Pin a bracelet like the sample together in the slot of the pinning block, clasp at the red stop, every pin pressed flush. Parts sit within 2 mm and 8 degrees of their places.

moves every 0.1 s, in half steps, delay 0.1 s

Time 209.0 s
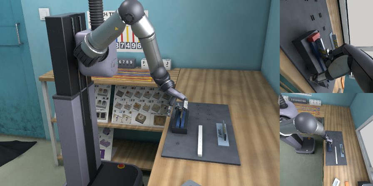C521 R537620497491591459597499477019t519499605i516526570m505537562r492534555e492515494

R497520501i500501500
R497500501i500503504
R496482505i500504507
R497480512i500504509
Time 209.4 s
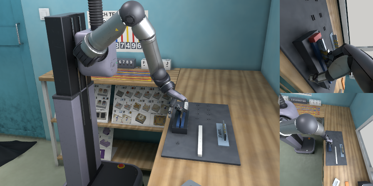C521 R537620497491591459597499477019t519499605i516526567m505537562r492534555e492515494

R501486518i501504508
R501496518i501500500
R501506512i500498496
R502520505i499497495
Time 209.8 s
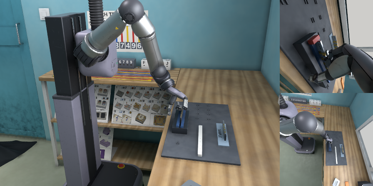C521 R537619499490591459597500477021t519499605i517529574m505537562r492534555e492514495

R502530501i499498497
R503526499i500499498
R500520500
R497500501i500503504
